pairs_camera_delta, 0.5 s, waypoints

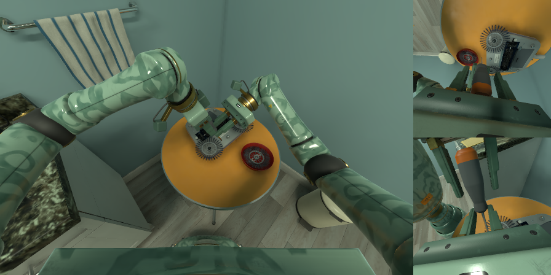R 30 -26 474, -76 63 16, -47 -70 54, 26. L -1 -40 431, 40 38 83, -47 -69 54, 56. Base. Head 0 52. Camera 1333, 0 -61 -79

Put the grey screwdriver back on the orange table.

R: position x=-6 y=+4 z=+2 rotation rx=+4.5 ry=-0.8 rz=-2.2 grip=-26 | L: position x=-40 y=-41 z=-69 rotation rx=-0.1 ry=-0.2 rz=-0.1 | base forward=+0 left=+0 turn_left=+0.0
